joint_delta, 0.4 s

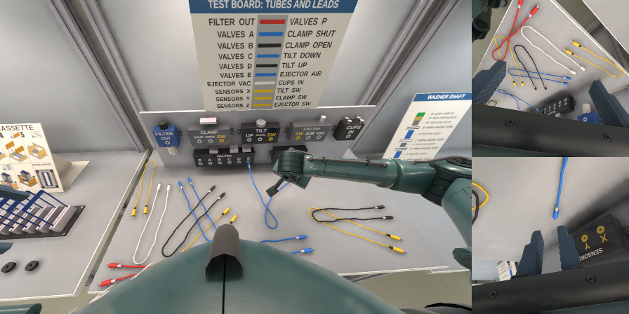R joints 66 45 -90 116 38 -96 113, 456 -231 119, 40 -35 -84, 65 76 -1, 20. L joints 93 117 -84 122 112 -85 -56, 266 436 283, 19 -33 -92, 88 47 2, 110. Torso joints 500. Base. Head -3 45. Camera 111 -4 591, 71 -4 -71, -5 -100 0

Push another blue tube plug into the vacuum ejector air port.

R493479519382505516506510 L500499500499500500500500 E499500
